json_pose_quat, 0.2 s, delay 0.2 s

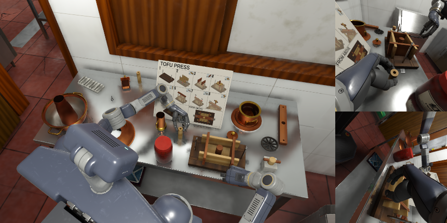R 426 -318 114, 38 17 -91, -33 94 4, 21, tips 15 29 124, 24 65 126, 7 65 125, -10 41 65, -21 39 59. L 562 28 79, -63 -38 -68, -51 86 0, 20, tips 15 -29 125, 24 -64 125, 7 -64 125, -10 -40 66, -21 -39 60. Base. Camera -87 -319 1179, 51 34 -79, 53 -85 -2
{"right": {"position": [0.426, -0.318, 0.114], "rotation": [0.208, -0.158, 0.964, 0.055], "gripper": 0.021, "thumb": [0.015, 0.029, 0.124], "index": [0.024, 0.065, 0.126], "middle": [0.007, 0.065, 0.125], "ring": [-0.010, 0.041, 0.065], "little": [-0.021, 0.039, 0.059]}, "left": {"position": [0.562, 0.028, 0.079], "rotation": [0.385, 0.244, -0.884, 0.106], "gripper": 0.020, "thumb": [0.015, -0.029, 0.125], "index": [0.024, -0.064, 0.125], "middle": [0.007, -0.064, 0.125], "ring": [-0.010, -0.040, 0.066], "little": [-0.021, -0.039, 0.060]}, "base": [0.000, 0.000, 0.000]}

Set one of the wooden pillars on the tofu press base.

{"right": {"middle": [0.007, 0.064, 0.125]}, "left": {"position": [0.563, 0.027, 0.079], "gripper": 0.003, "thumb": [0.016, -0.041, 0.121], "index": [0.023, -0.061, 0.123], "middle": [0.006, -0.061, 0.123], "ring": [-0.010, -0.040, 0.063], "little": [-0.021, -0.039, 0.057]}}
